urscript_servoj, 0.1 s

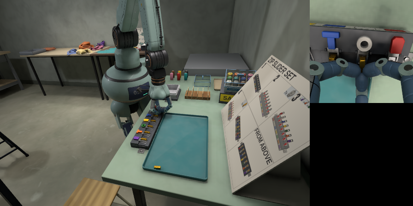R joints 6 31 132 4 11 -114, 334 -40 24, 0 0 -100, -24 97 0, 1, tips 0 -10 131, 9 6 132, -4 3 129. Torso joints 288. Base. Camera 878 -403 433, -75 46 -48, 56 82 -8
servoj([0.1099, 0.5373, 2.2993, 0.0651, 0.1874, -1.9870])
rq_move(253)
set_thumb([0.000, -0.010, 0.131])
set_index([0.009, 0.006, 0.132])
set_middle([-0.004, 0.003, 0.129])
set_torso([0.288])
set_base([0.000, 0.000, 0.0000])

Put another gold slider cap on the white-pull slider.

servoj([0.1112, 0.5468, 2.2965, 0.0712, 0.1815, -1.9939])
rq_move(255)
set_thumb([0.000, -0.005, 0.128])
set_index([0.002, -0.001, 0.126])
set_middle([0.001, 0.000, 0.127])
set_base([0.000, 0.000, -0.0002])
